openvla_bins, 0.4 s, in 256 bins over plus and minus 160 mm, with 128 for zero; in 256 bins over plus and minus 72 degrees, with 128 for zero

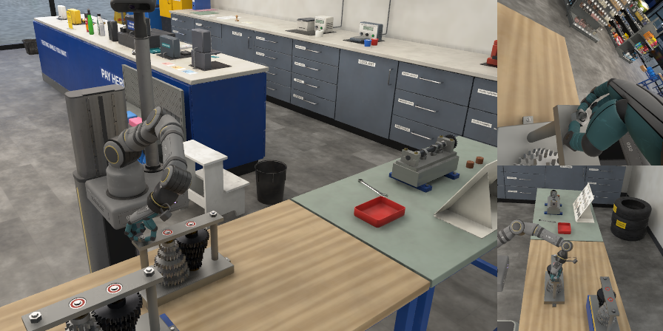R -291 208 1308, 1 91 41, -99 -5 13, 7, tips 15 25 90, 16 51 91, 5 37 53. Base. Camera 1733, 0 -91 -41

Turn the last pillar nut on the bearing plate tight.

128 126 127 128 139 133 28 128 123 130 128 134 130 128 128 128 128 128 128
